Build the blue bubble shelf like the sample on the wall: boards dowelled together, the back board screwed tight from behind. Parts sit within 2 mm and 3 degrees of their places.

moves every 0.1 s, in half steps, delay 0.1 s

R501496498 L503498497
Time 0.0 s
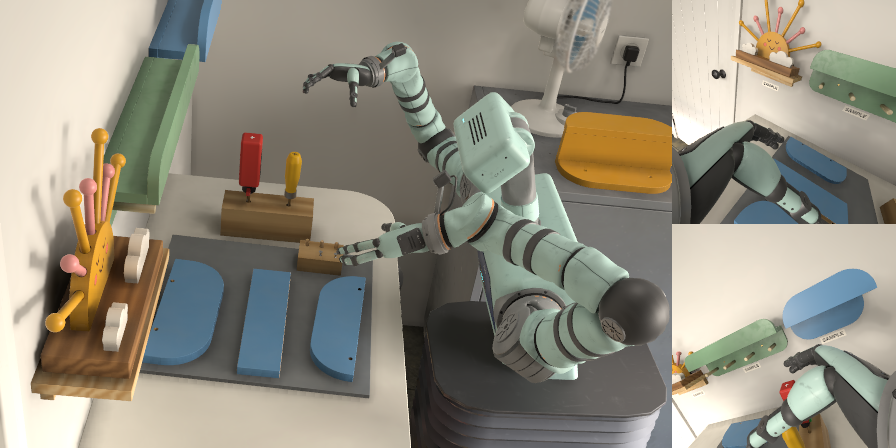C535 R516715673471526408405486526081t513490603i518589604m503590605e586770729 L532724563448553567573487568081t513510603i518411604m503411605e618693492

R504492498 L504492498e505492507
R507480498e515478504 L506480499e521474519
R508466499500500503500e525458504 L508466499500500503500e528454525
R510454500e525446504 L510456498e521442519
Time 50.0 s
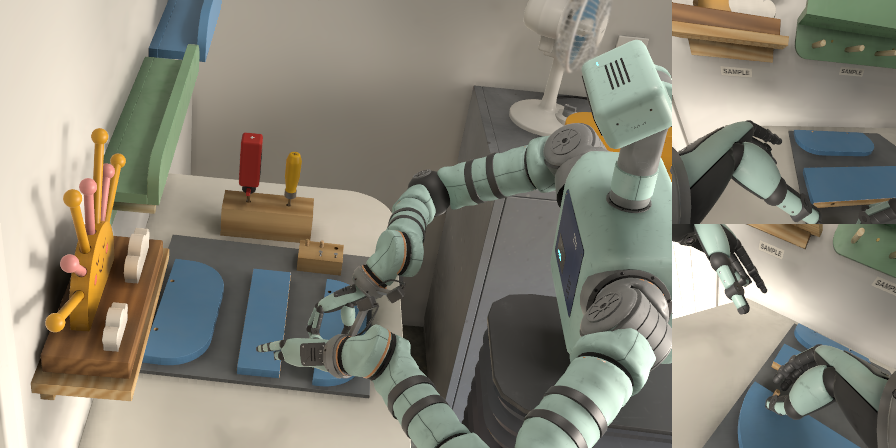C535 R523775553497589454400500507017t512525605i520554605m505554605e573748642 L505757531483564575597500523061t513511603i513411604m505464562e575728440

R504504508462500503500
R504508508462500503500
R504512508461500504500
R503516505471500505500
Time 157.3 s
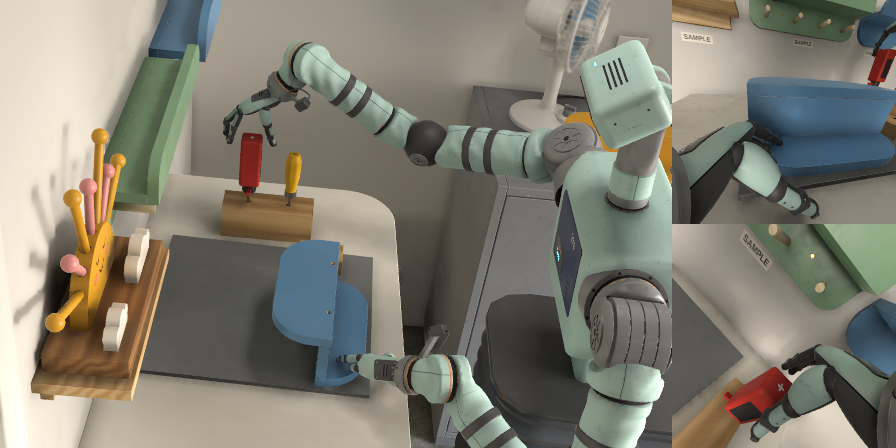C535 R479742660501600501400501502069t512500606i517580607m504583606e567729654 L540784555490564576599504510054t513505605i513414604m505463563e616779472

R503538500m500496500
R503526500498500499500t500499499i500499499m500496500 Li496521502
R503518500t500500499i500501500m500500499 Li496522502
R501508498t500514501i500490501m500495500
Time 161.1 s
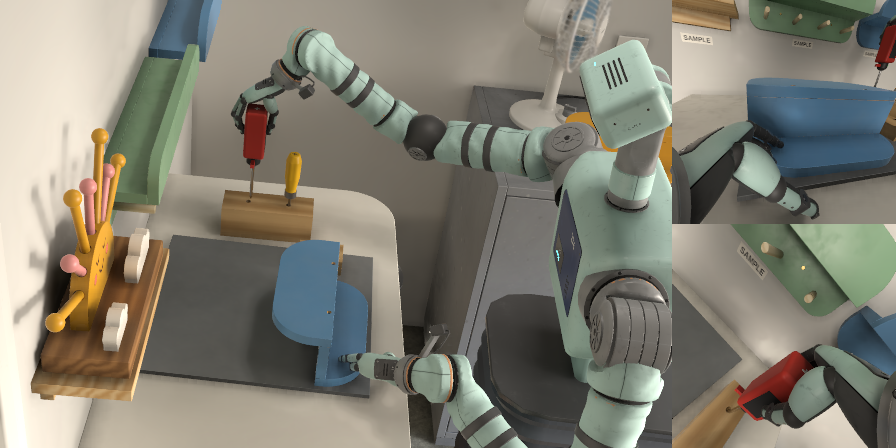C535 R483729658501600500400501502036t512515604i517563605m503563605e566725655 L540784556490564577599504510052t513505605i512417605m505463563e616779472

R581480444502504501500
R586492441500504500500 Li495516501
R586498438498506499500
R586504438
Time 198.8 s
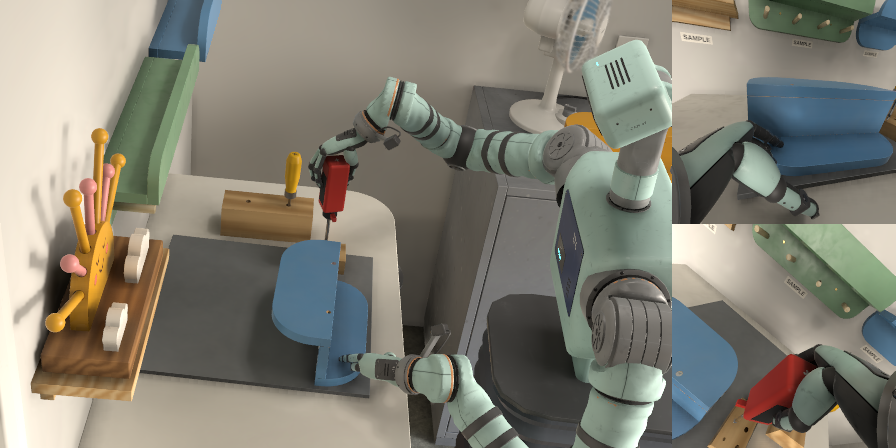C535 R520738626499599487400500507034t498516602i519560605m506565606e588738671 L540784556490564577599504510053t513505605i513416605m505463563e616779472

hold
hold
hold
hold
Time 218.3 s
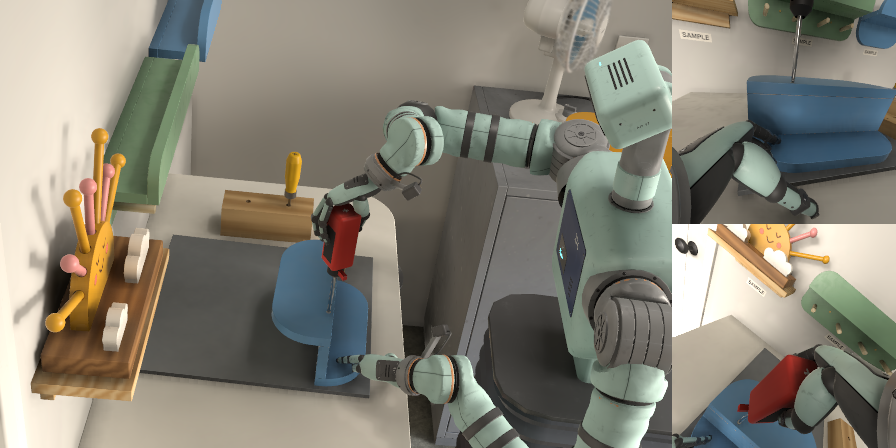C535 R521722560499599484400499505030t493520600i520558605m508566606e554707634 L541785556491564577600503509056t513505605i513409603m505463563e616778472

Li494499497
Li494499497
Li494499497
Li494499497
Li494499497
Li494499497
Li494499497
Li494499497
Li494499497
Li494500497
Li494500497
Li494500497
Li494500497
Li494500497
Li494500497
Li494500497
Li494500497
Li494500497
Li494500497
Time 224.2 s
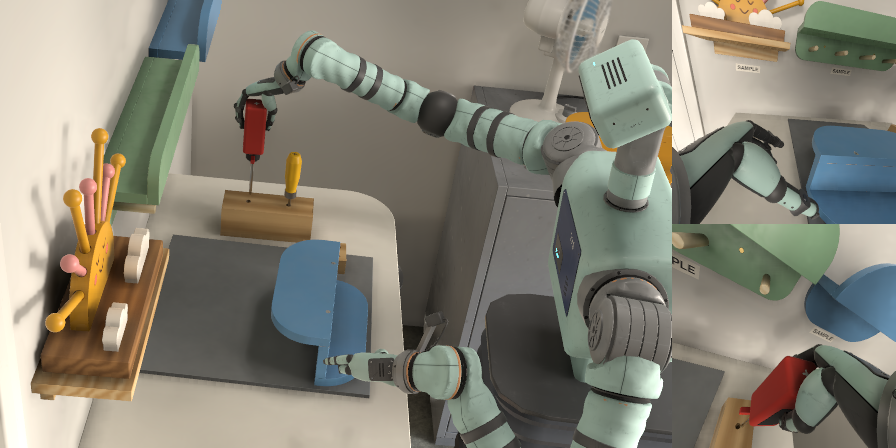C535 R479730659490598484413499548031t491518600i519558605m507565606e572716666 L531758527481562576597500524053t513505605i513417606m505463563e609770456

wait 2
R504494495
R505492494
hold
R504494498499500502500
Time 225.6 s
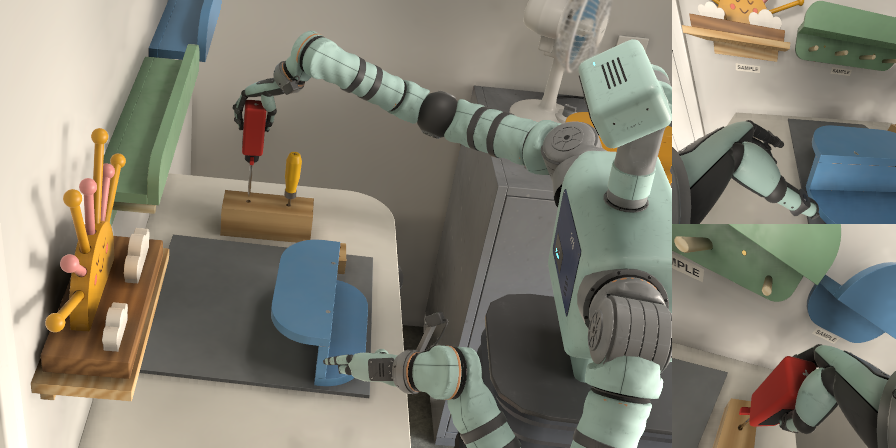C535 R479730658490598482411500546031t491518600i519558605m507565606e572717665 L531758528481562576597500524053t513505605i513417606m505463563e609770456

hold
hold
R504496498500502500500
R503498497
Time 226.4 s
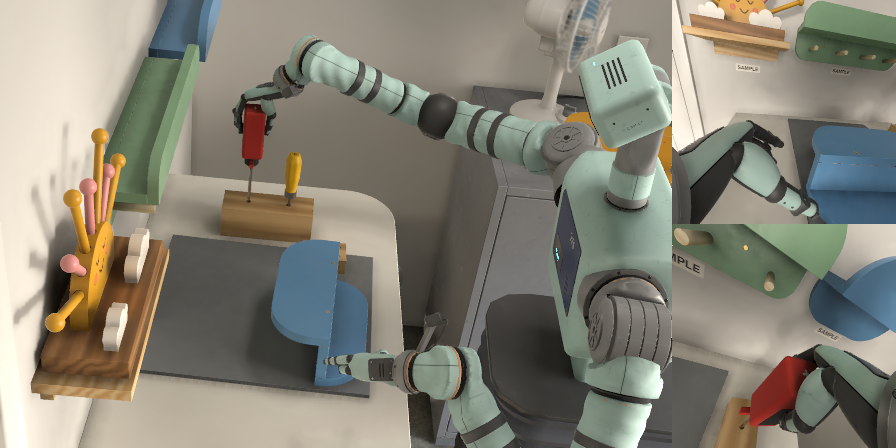C535 R479733658490598481411500547031t492518600i519558605m506565606e572718666 L531758527481562576597500524053t513505605i513417606m505463563e609770456

R503526500
R503538500
R503544497
R503542497
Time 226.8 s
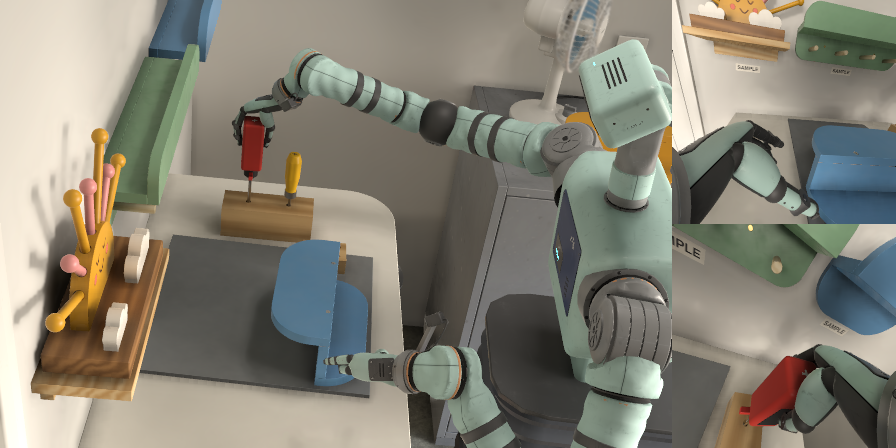C535 R479742658490598482412500547031t492518600i519558605m506565606e574723666 L531758528481562576597500524053t513505605i513417606m505463563e609770456

R504534498
R504522498
R504508498
hold
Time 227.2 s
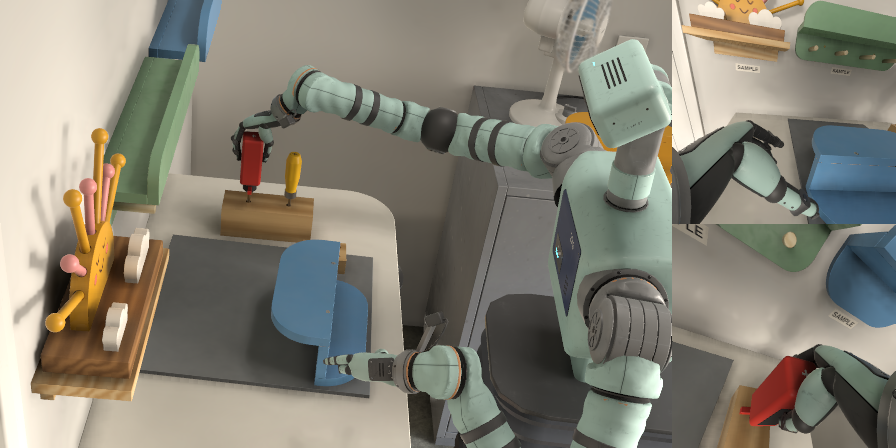C535 R479748658490598482411500546031t492518600i519558605m506566606e575726666 L531758528481562576597500524053t513505605i513417606m505463563e609770456

hold
R503496497t508520497i499487496m499489497
Rt503507499i500496499m500496499
R503494500t500499500i500501500m500501500
Rt500499500i500501500m500501500
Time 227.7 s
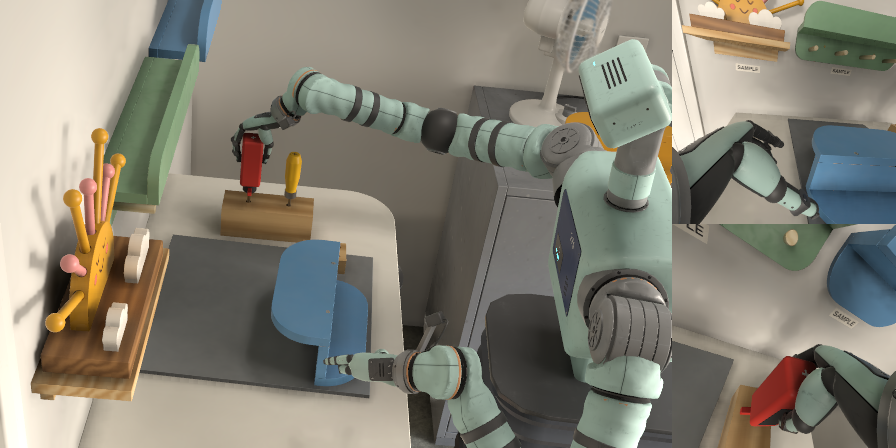C535 R479749658490598482411500547034t491517600i519559606m506567606e575726666 L531758528481562576597500524053t513505605i513417606m505463563e609770456

Rt500498500i500502500m500502500
Rt500498500i500502500m500502500
Rt504494501i500507500m500505500
Rt512489503i499512500m499509499
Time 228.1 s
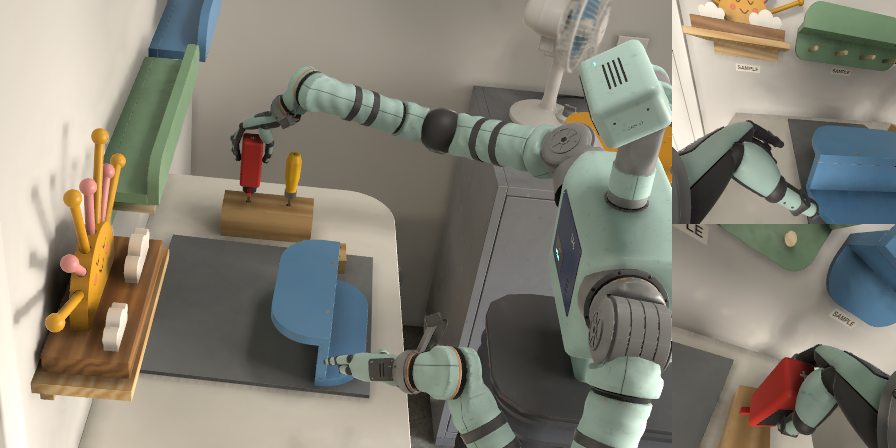C535 R479748658490598481412500547040t492514600i519562606m506569606e575726666 L531758527481562576597500524053t513505605i513417606m505463563e609770456

Rt515486503i499516500m498513499
Rt515489503m498509499
Rt510494502m498504500
Rt507498501m499499500
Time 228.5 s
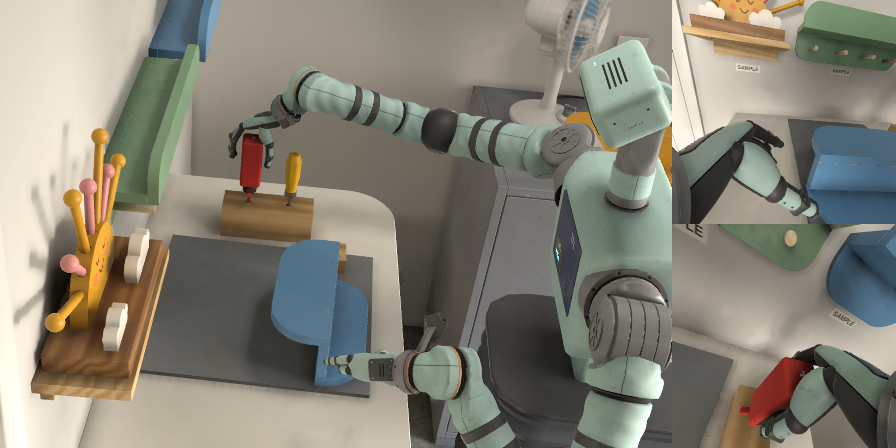C535 R479748658490598481412500547066t508500604i518578606m504581605e575726666 L531758527481562576597500524053t513505605i513417606m505463563e609770456

hold
hold
R503494497
Rt501500500
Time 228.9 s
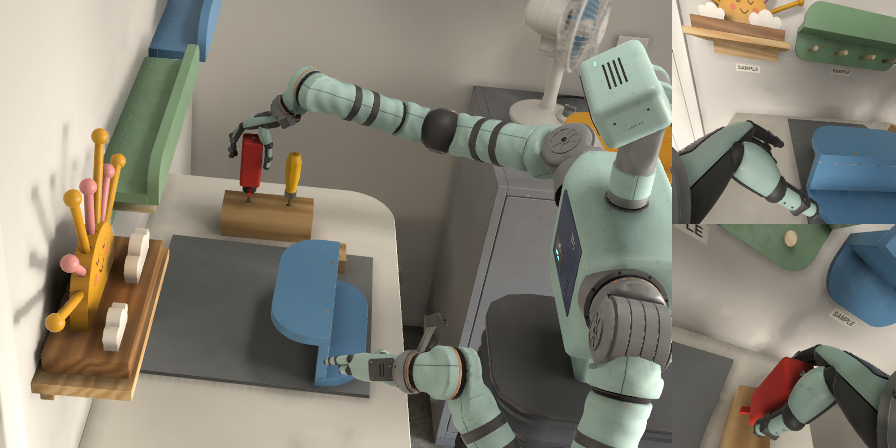C535 R479748658490598482412500547066t512500605i518578606m503579606e575726666 L531758527481562576597500524053t513505605i513417606m505463563e609770456

R503492500
R503484500
R503474500
R501458498
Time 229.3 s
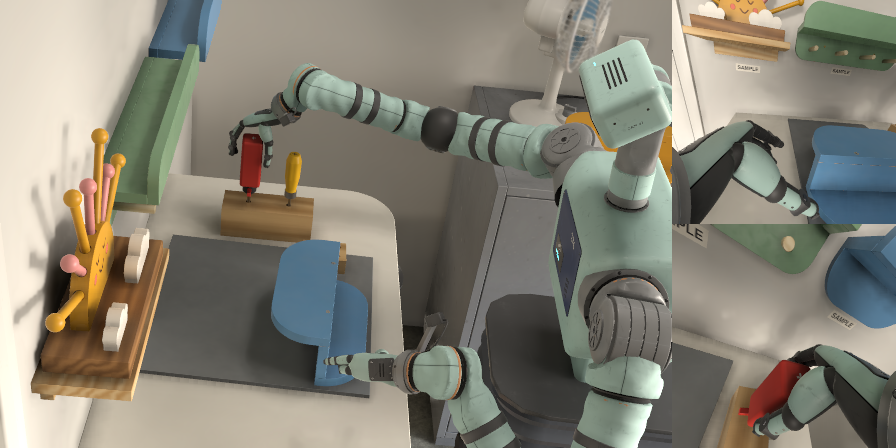C535 R479745658490598481411500547066t512500605i518578606m503579606e575724666 L531758527481562576597500524053t513505605i513417606m505463563e609770456

R503442500
R504434498
R507434495
R525436479
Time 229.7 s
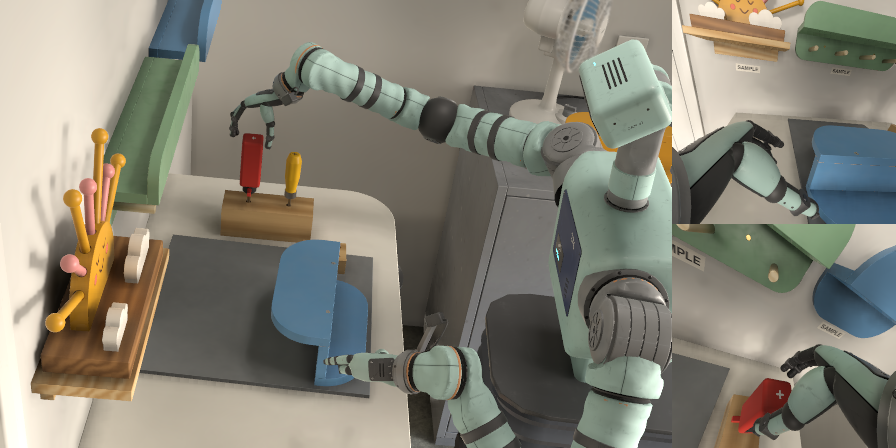C535 R479732658490598482412500547066t512500605i518578606m503579606e572718666 L531758527481562576597500524053t513505605i513417606m505463563e609770456

R546442462
R560462454
R563478450
R552488457
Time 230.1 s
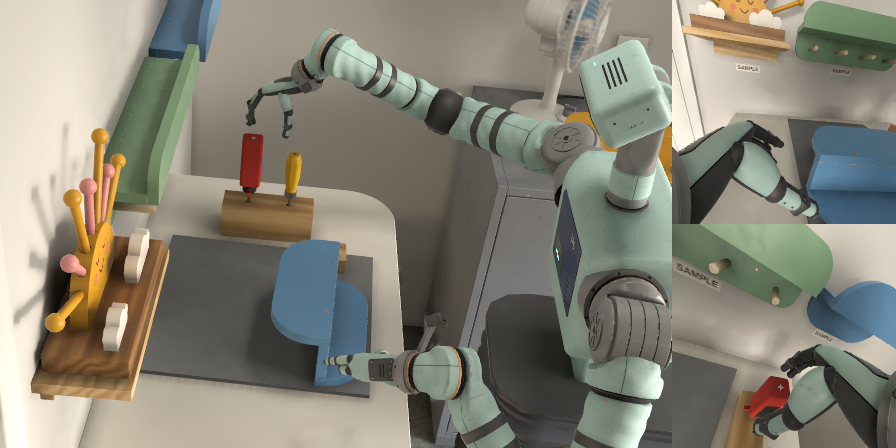C535 R490724648489598482412499547066t513500605i518578606m503579606e577716670 L531758527481562576597500524053t513505605i513417606m505463563e609770456

R538492469
R521494483
R508498493
hold
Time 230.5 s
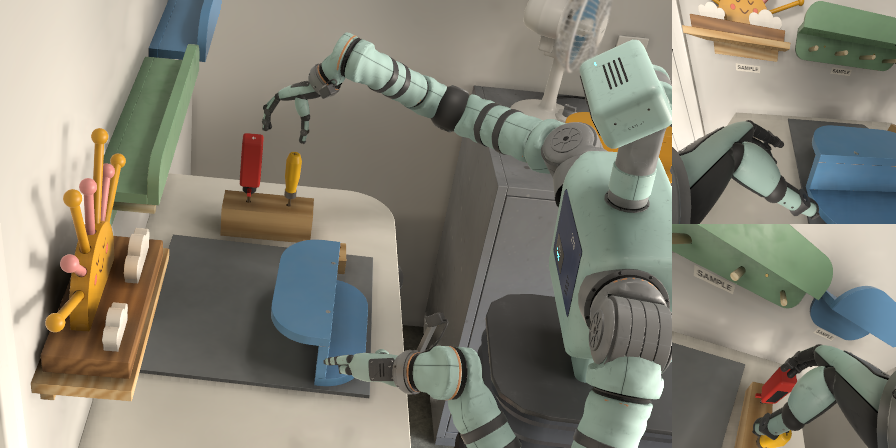C535 R495723644490598482412500547066t513500605i518578606m503579606e579716672 L531758527481562576597500524053t513505605i513417606m505463563e609770456

hold
hold
hold
R503496500
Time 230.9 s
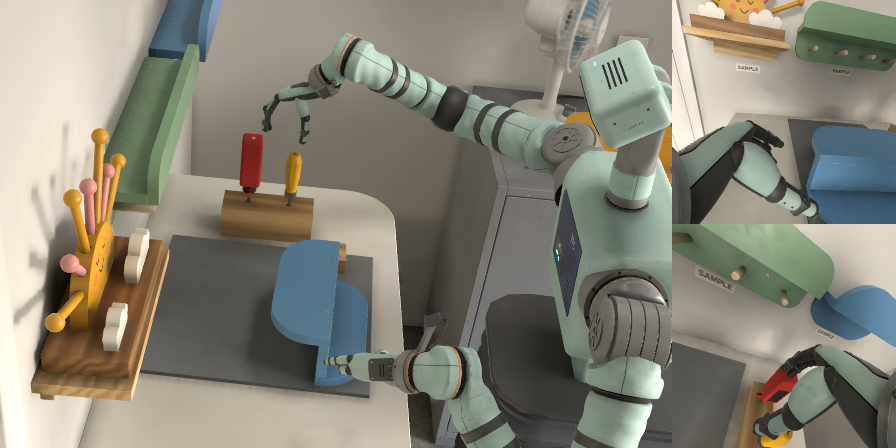C535 R495723644490598482412500547066t513500605i518578606m503579606e579716672 L531758527481562576597500524053t513505605i513417606m505463563e609770456

hold
hold
hold
hold
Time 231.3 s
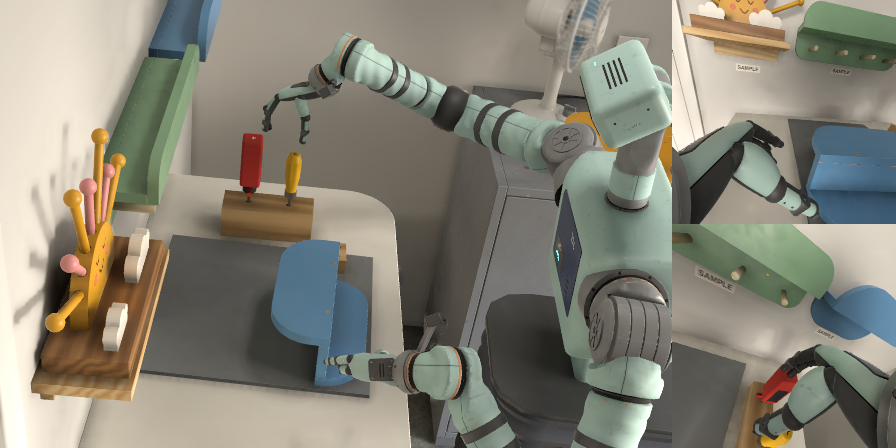C535 R495723644490598481412500547066t513500605i518578606m503579606e579716672 L531758527481562576597500524053t513505605i513417606m505463563e609770456

done
